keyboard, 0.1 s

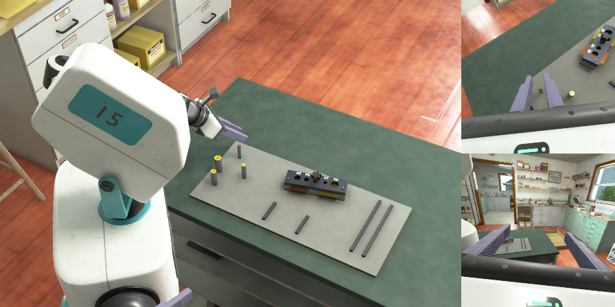R -72 897 536, 73 7 68, 68 8 -73, 128. L -36 1256 1377, 61 72 33, 45 2 -89, 26. Base. Camera 1363, -3 70 72, 100 5 0

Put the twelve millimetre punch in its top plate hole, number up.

L> f1
